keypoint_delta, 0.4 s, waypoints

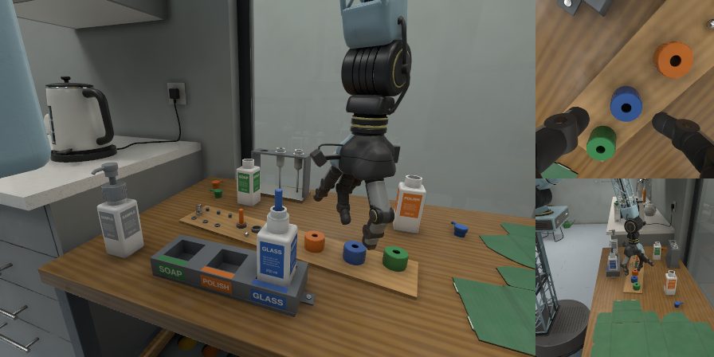R 173 247 461, 0 100 0, -20 0 98, 65, tips 0 -49 176, 30 122 159, 0 39 178, -30 124 158. Base. Camera 339, 0 32 95, 100 0 0

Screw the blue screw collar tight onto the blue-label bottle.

R503508501497500509505499495t500506500i500503497m500499500r500500500 B500500500
